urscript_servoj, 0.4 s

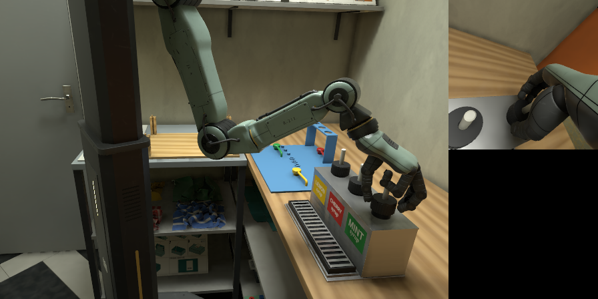R joints 62 14 111 -3 -85 4, 352 -500 176, 1 -4 -100, 40 -92 4, 51, tips 17 18 149, 31 88 150, 8 88 150, -13 52 67. Torso joints 771. Base. Camera -309 -800 533, 53 77 -37, 83 -56 3
servoj([1.0857, 0.2377, 1.9313, -0.0528, -1.4828, 0.0629])
rq_move(143)
set_thumb([0.017, 0.018, 0.149])
set_index([0.031, 0.088, 0.150])
set_middle([0.008, 0.088, 0.150])
set_ring([-0.013, 0.052, 0.067])
set_torso([0.771])
set_base([0.000, 0.000, 0.0000])

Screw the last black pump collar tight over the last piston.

servoj([1.0548, 0.2871, 1.8544, -0.0733, -1.4542, 0.0909])
rq_move(130)
set_thumb([0.021, 0.019, 0.148])
set_index([0.031, 0.094, 0.150])
set_middle([0.008, 0.094, 0.150])
set_ring([-0.013, 0.049, 0.075])
set_base([0.000, 0.000, -0.0002])
